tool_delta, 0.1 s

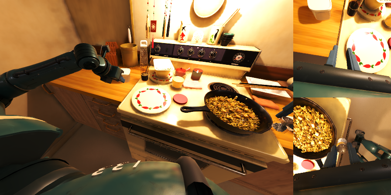R 410 235 165, 0 100 1, 8 1 -100, 28. L -137 272 439, 24 77 60, 93 0 -37, 24. Base. Head 20 42. Camera 422, 0 67 74, 100 0 0

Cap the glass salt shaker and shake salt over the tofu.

R500500500500500500491 B500497500
